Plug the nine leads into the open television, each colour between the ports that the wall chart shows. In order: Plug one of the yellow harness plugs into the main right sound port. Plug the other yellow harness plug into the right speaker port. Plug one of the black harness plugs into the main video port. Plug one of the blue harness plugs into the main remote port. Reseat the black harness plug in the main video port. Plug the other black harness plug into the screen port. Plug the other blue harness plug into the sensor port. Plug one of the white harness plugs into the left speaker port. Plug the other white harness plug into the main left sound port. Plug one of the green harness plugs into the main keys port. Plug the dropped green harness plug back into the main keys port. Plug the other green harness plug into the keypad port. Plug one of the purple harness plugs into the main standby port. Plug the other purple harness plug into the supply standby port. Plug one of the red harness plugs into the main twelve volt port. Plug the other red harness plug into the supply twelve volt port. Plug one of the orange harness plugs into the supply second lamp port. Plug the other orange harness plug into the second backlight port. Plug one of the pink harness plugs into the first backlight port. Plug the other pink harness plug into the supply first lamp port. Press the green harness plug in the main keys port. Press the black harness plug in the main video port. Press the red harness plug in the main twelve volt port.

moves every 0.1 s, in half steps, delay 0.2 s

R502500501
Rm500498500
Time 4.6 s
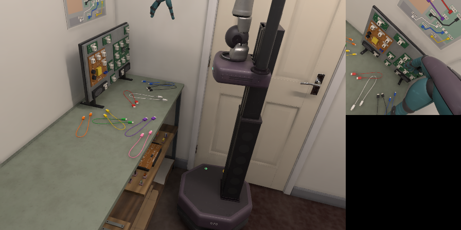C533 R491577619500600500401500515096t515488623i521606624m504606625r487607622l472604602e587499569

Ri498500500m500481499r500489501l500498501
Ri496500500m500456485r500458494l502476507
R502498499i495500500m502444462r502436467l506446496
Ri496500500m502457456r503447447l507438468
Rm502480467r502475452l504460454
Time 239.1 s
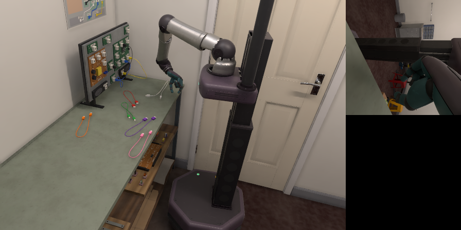C533 R514692618498570429600495492014t515527624i515568625m506543574r490541566l479539559e498585602

R390512529
R407510526
R440504516
hold
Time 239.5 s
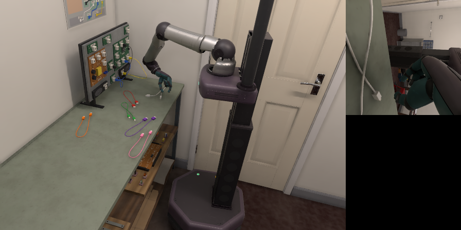C533 R497694623506570429600495504014t515527624i515568625m506543575r490541566l479539559e496596601

R490500501
hold
hold
hold
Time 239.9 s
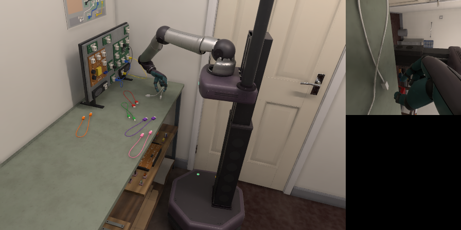C533 R493694624506570429600495503014t515527624i515568625m506543575r490541566l479539559e496599601

R516484497502506499500t500503500i501498500m500500499
R530470495506512498500t500507499i501493499m500500498r500500498l500500499
R552458491510524497500t500502500i501498500m500500499r500499500l500499500
R564454489514532498500t500498500i500501500m500500501l500500501
R566456489515538495500r500500501
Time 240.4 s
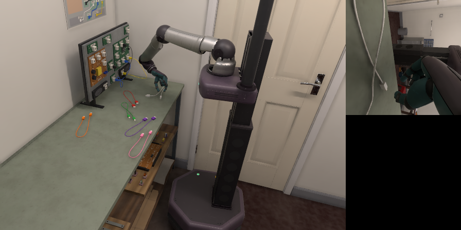C533 R495692624503571429600495499008t515530624i516564625m506543573r490541565l479539559e496593601

R560458491515540495500
R544462495515542495500
R531464499515542495500
R513468502515542494500
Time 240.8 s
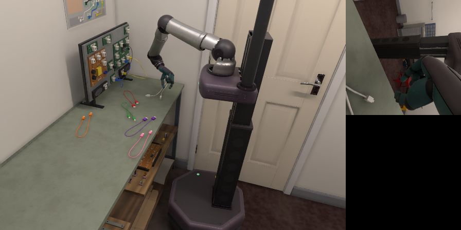C533 R504685623491576436597494478013t515527624i516566625m506543574r490540566l478539560e499580601

R496468507515542494500
R477470513515542494500
R460470518513542494500
R440474524513542494500
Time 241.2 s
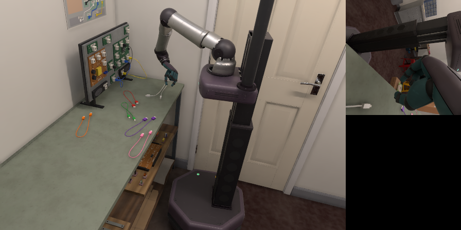C533 R506680624479582447589494455013t515527624i516566625m506543575r490540566l478539560e501574602

R424476527513540494500
R419482528511534497500
R426488526510528497500
R451494517506518498500
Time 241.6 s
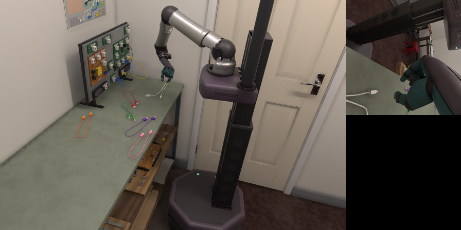C533 R496677628471587459576495436013t515527624i516566625m506543575r490540566l478539560e502573602

R476496509
hold
hold
hold
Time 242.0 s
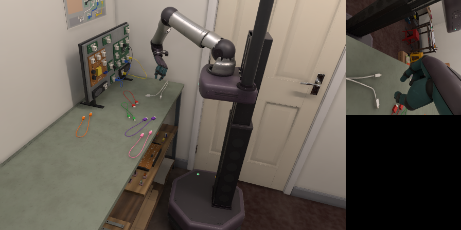C533 R487676632469588465570496428013t515527624i516566625m506543575r490540566l478539560e502574603

R505506494499492502500
R508514491495484506500t500506499i500495499m500500499r500500499l501500499
R511522488492472507500t500501500i500501500m499500500r499500500
R514526490490464507500t501508499i501494499m500500499r500500499
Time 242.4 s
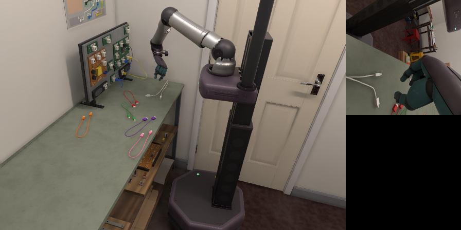C533 R488676631469588463572496431012t515528624i516566625m506543574r490540566l479539560e502575603

R514528490488458510500t500498501i500502501m500500501r500500501
R514528490488456510500t500505499i500495499m500500499r500500499
R513528488486456508500t500495501i499503501m500500501r500500501l500500501
R511528488486456508500
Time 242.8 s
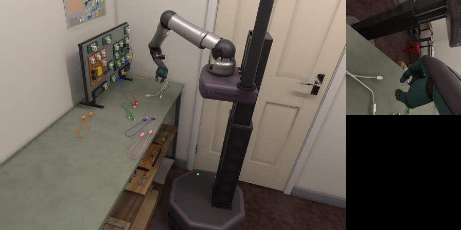C533 R490681629474584452585496448007t515531624i516564625m506543574r490540566l479539559e501580603

R511530488485456506500
R511532488483456507500
R509534489483456505500
R509538487481458506500
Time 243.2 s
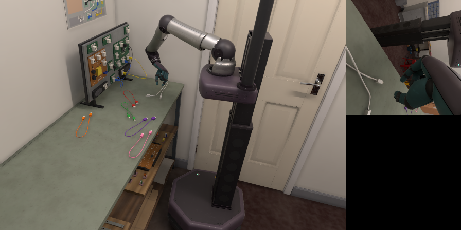C533 R492685627484578440595497470012t515528624i515566626m506543575r490540566l479539560e499586603

R507542488485464505500
R507542489489472503500
R506532492492484502500
hold
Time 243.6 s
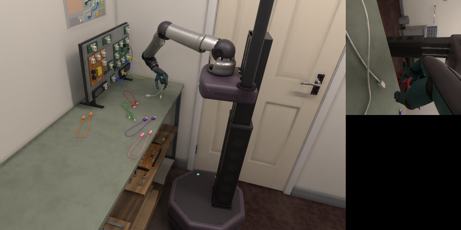C533 R493692625496572430600498491012t515528625i515566626m506543575r490540566l479539560e498594603

hold
hold
hold
R509490495502508499500t500499500i500501500
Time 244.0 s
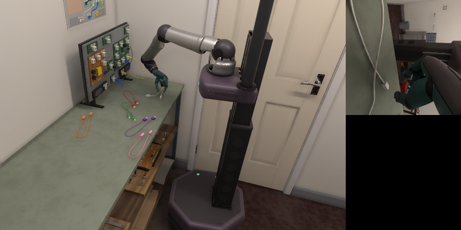C533 R494694625498570429600498495012t515528625i515566626m506543575r490540566l479539560e497597603

R519484492502516499500
R530478487501528498500
R539480484501538498500e511460507
R540484482503546497500m500500499e515460514
R539488482503548497500
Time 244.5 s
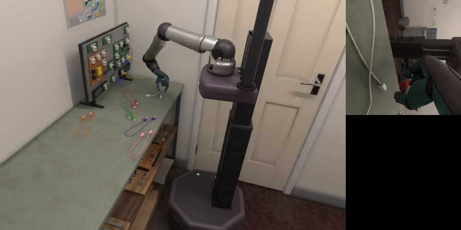C533 R496692623492571430599497485013t515527624i515567626m506543575r490540566l479539560e499592604

R531490485503548497500
R525492486501548498500
R517494487501548498500
R511494488501548498500
